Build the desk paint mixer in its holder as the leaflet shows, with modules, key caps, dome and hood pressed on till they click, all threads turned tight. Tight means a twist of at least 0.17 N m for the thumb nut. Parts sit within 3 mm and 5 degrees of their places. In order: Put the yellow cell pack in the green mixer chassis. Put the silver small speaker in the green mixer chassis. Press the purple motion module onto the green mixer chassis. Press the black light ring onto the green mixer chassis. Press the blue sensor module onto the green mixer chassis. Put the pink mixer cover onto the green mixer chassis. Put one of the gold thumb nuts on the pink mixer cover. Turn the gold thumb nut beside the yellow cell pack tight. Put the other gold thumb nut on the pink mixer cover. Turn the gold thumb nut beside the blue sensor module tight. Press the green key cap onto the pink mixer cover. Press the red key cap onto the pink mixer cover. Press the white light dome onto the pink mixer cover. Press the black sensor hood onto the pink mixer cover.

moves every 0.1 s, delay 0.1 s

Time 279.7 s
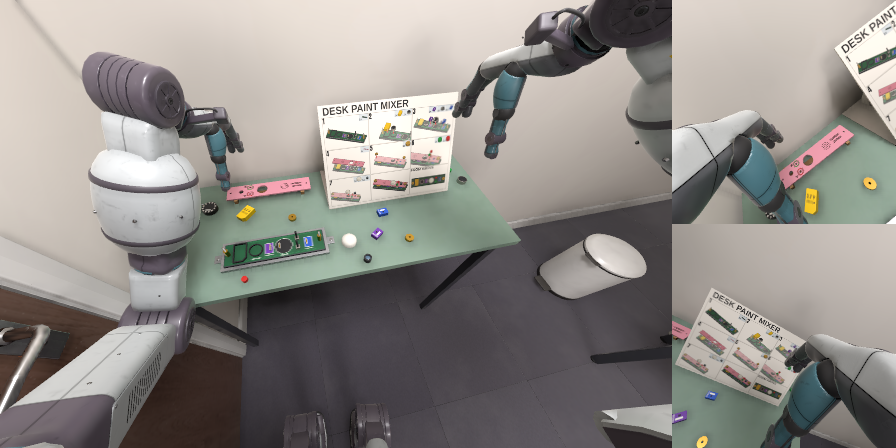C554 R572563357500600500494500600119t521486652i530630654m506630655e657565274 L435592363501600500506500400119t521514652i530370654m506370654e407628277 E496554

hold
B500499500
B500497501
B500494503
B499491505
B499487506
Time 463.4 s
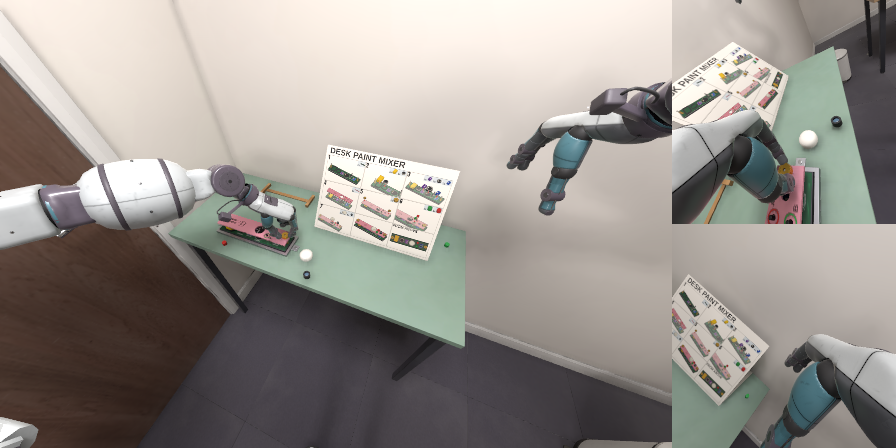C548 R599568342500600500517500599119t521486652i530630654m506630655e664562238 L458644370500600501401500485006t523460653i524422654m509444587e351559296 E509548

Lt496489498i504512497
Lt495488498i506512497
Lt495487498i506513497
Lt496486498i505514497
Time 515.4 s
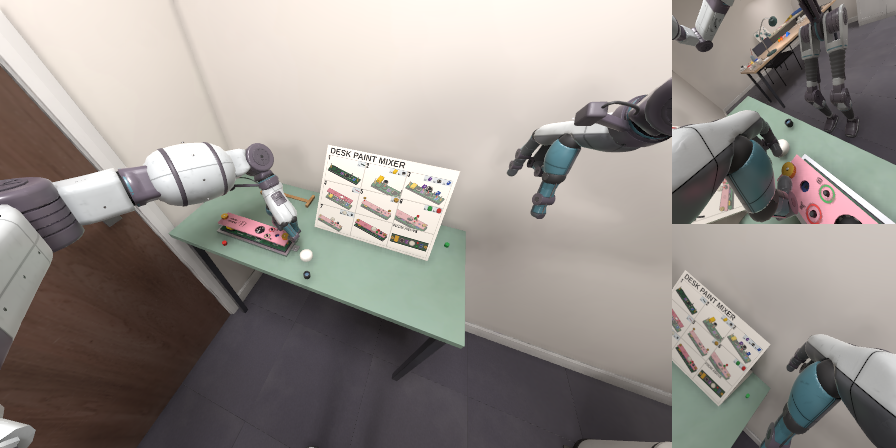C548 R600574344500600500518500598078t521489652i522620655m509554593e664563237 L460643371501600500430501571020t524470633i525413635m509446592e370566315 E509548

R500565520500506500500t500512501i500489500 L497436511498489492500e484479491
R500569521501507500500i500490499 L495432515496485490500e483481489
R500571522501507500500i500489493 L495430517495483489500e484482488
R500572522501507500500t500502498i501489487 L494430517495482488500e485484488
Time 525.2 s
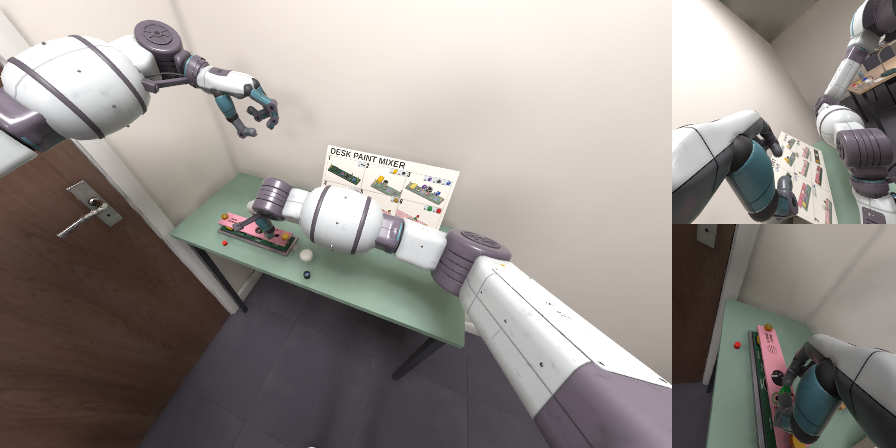C548 R443643374497600503445496583002t524541633i527572635m509554581e567597312 L456565388542591493411542514020t524470633i525413635m509446592e356546305 E509548

Rt502503499m500501499
hold
hold
R500505503
R500510505
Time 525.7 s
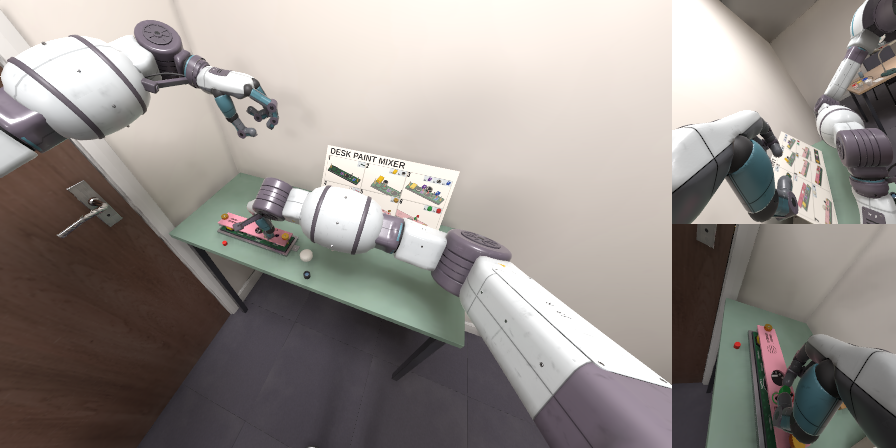C548 R443643374497600503445496583002t525541633i527572635m509555580e567597312 L456565388542591493411542514020t524470633i525413635m509446592e356546305 E509548

R500512505499499500500
R500510502
R500506501500500500500
hold
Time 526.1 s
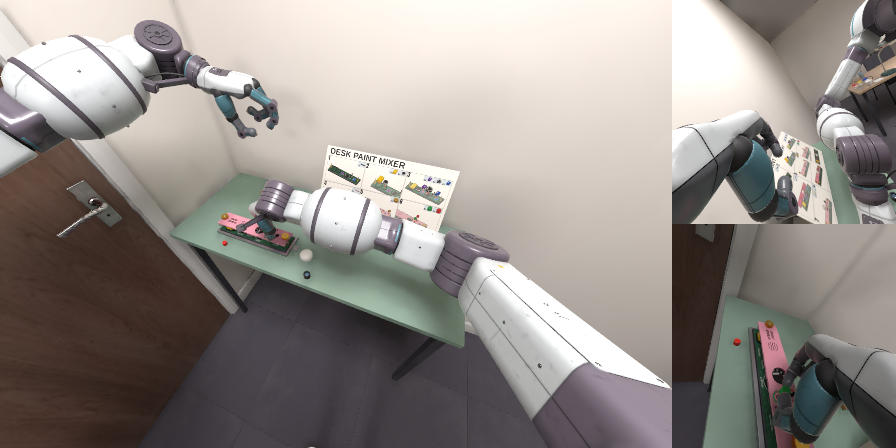C548 R443647376497600502444497583002t525541633i527572635m509555580e567598312 L456565388542591493411542514020t524470633i525413635m509446592e356546305 E509548

hold
hold
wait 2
R500501500
hold
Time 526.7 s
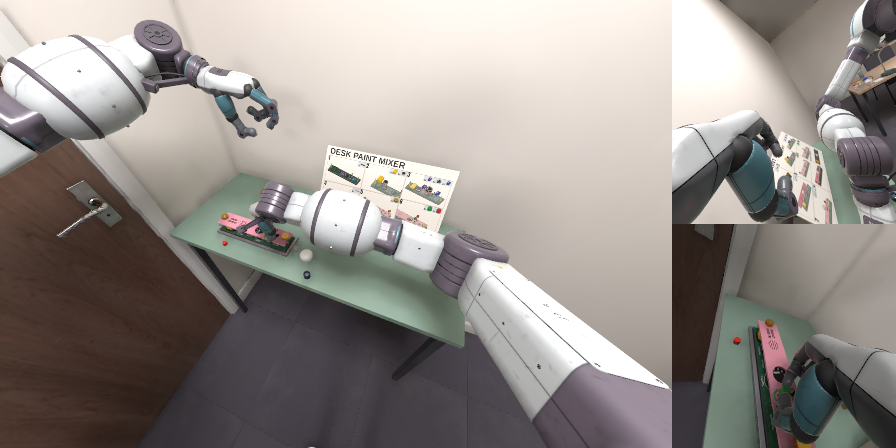C548 R443647376498600502444497583002t525541633i527572635m509555580e567598312 L456565388542591493411542514020t524470633i525413635m509446592e356546305 E509548

R500502499
R500502499
R500502500
R500502501
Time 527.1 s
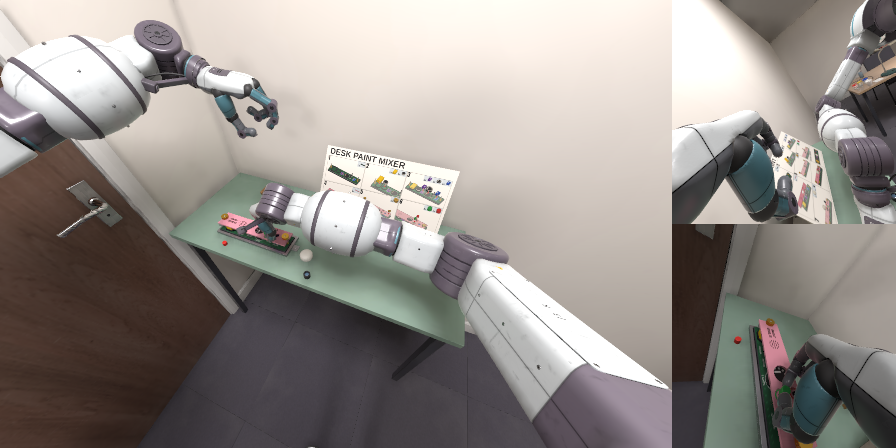C548 R443648376498600502444497583002t525541633i527572635m509555580e567598312 L456565388542591493411542514020t524470633i525413635m509446592e356546305 E509548

R500502500
hold
R500502500
R500502500
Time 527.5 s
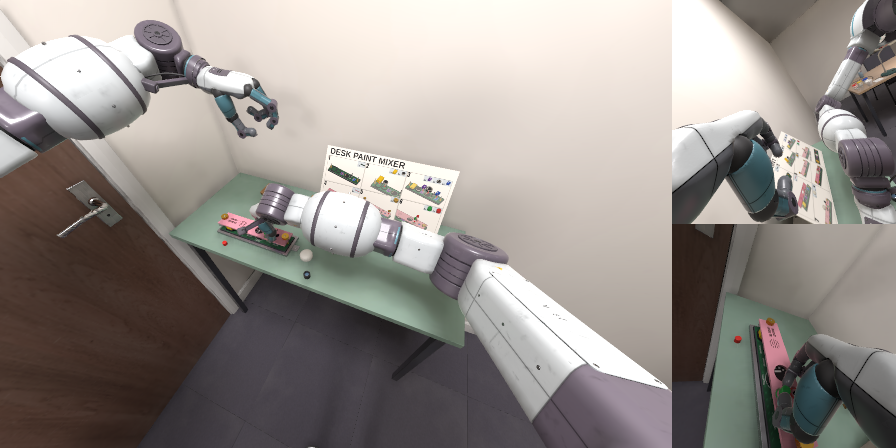C548 R443649376498600502444497583002t525541633i527572635m509555580e566599312 L456565388542591493411542514020t524470633i525413635m509446592e356546305 E509548

R500502500
R500502500
R500502500
R500502500
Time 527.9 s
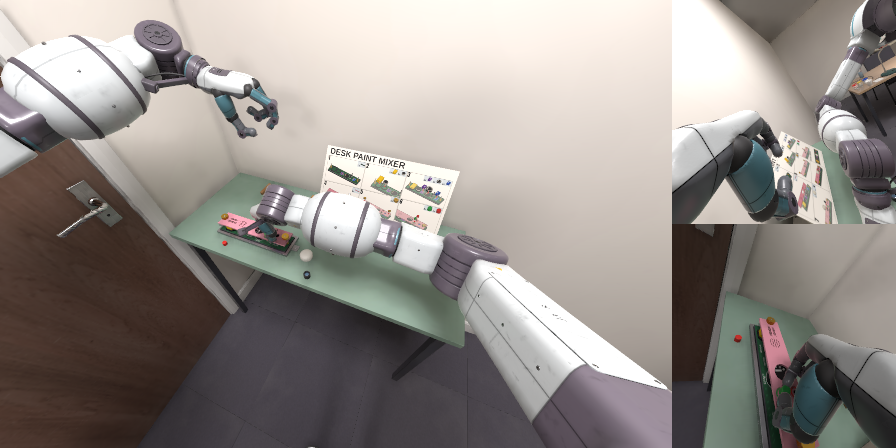C548 R443650376498600502444497583002t525541633i527572635m509555580e566599311 L456565388542591493411542514020t524470633i525413635m509446592e356546305 E509548

R500503500
R500505500
R500500500
hold
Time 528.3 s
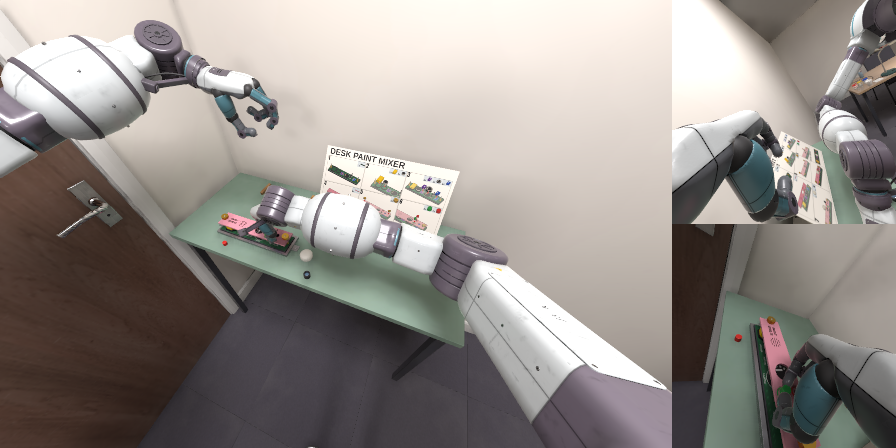C548 R443650376498600502444497583002t525541633i527572635m509555580e566599311 L456565388542591493411542514020t524470633i525413635m509446592e356546305 E509548

hold
hold
hold
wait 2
Rt499504499i500496498m500500501
